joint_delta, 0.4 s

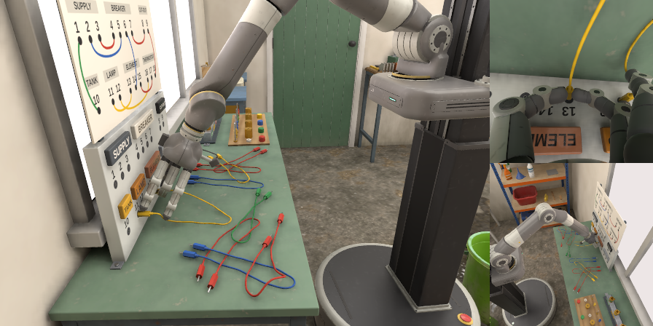R joints -14 58 -3 85 -15 8 -66, 806 134 52, 51 4 -86, -1 100 4, 6, tips 0 -18 159, 30 95 176, 0 11 161, -30 98 175. Torso joints 819. Camera 623 925 479, -5 -91 -41, -100 8 -4

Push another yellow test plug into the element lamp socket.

R503507503480496514495494t500521486i500500501m500470477r500496502
